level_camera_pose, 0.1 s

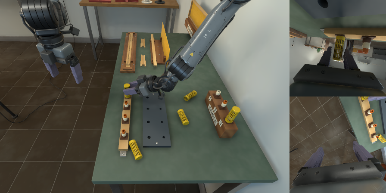R -274 354 448, 0 100 0, 95 0 -31, 94. L -62 500 545, -80 51 32, -37 0 -93, 40. Base. Camera 576, 2 71 70, 100 -3 0
R432589362500600500595500469094 L484625386420551532463500407040 B500500500

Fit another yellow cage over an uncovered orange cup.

L488619385423555532459496409040
